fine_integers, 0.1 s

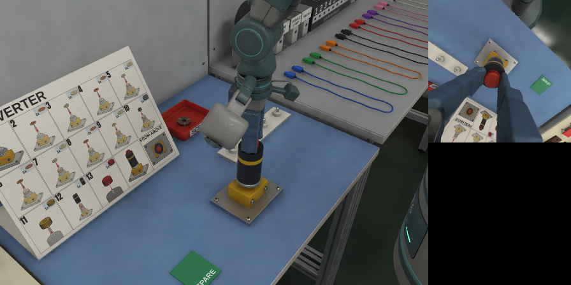R 499 -44 171, -1 0 -100, -4 100 0, 28. Base. Camera 334 632 748, 26 -73 -64, -94 -34 1
49891,-4413,17080,690,-31318,-23,2809,0,0,0

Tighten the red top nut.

50564,-4572,17056,-7198,-30594,22,1814,20,-9,1
